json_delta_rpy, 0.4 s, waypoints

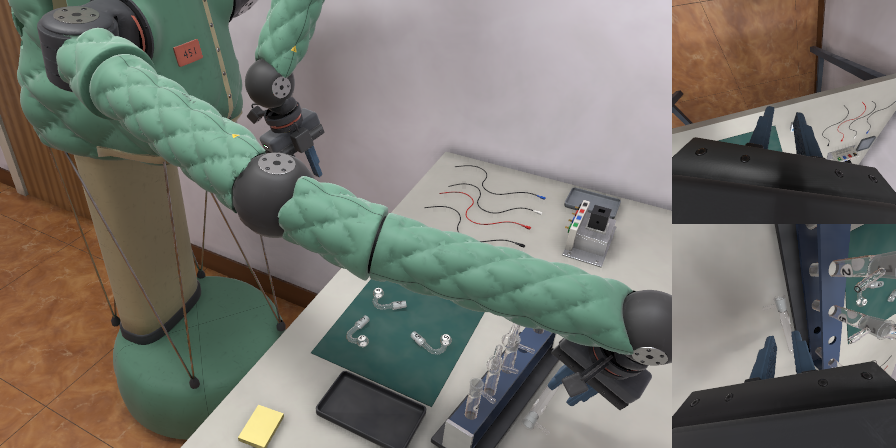R 1021 -355 76, -31 20 -93, -91 21 35, 22. L 470 -112 158, 25 17 -95, 41 87 26, 28. Camera 987 -1033 804, -36 73 -59, 90 44 -1

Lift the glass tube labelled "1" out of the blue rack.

{"right": {"position": {"x": -25.4, "y": 4.7, "z": -56.8}, "rotation": {"roll": 0.5, "pitch": -0.8, "yaw": 0.0}}, "left": {"position": {"x": 0.2, "y": 0.4, "z": 0.1}, "rotation": {"roll": -0.1, "pitch": 0.1, "yaw": -0.1}}}
